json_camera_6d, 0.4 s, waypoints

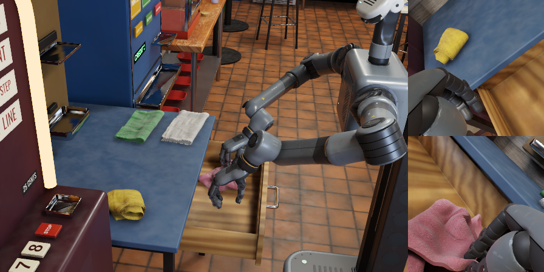R 99 119 1924, -20 88 42, -92 -2 -40, 0, tips 15 36 124, 24 52 125, 6 53 125, -13 48 121. L 75 188 1474, 7 88 47, 99 -1 -13, 38, tips 17 -20 123, 26 -74 125, 6 -74 124, -15 -74 121. Base. Camera 1705, 3 -88 -48
{"right": {"position": [0.099, 0.119, 1.924], "rotation": [0.346, 0.469, -0.812, -0.917, -0.015, -0.400], "gripper": 0.000, "thumb": [0.015, 0.036, 0.124], "index": [0.024, 0.052, 0.125], "middle": [0.006, 0.053, 0.125], "ring": [-0.013, 0.048, 0.121]}, "left": {"position": [0.075, 0.188, 1.474], "rotation": [0.113, -0.470, 0.875, 0.991, -0.007, -0.132], "gripper": 0.038, "thumb": [0.017, -0.020, 0.123], "index": [0.026, -0.074, 0.125], "middle": [0.006, -0.074, 0.124], "ring": [-0.015, -0.074, 0.121]}, "base": [0.000, 0.000, 0.000]}

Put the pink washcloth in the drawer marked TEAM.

{"right": {"position": [0.116, 0.093, 1.843], "rotation": [0.565, 0.421, -0.709, -0.822, 0.218, -0.525], "gripper": 0.000, "thumb": [0.021, 0.070, 0.107], "index": [0.022, 0.030, 0.114], "middle": [0.006, 0.042, 0.119], "ring": [-0.013, 0.048, 0.121]}, "left": {"position": [0.074, 0.189, 1.474], "rotation": [0.113, -0.470, 0.875, 0.991, -0.007, -0.132], "gripper": 0.038, "thumb": [0.017, -0.020, 0.124], "index": [0.026, -0.074, 0.125], "middle": [0.006, -0.074, 0.124], "ring": [-0.015, -0.074, 0.121]}, "base": [0.000, 0.000, 0.000]}
